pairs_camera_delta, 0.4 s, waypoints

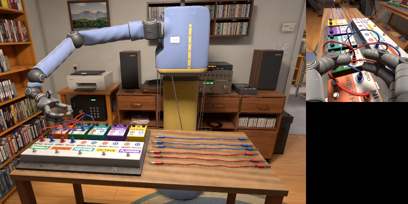R -477 81 1014, 83 51 -21, -41 30 -86, 23, tips 0 -23 159, 15 22 160, -15 22 160. Base. Camera 537, -1 -95 -33

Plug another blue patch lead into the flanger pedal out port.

position x=+16 y=-100 z=-35 rotation rx=-13.9 ry=-12.7 rz=+7.4 grip=+1 thumb thumb_x=+0 thumb_y=-1 thumb_z=+0 index index_x=+0 index_y=+0 index_z=+0 middle middle_x=+0 middle_y=+0 middle_z=+0 | base forward=+0 left=+0 turn_left=+0.0
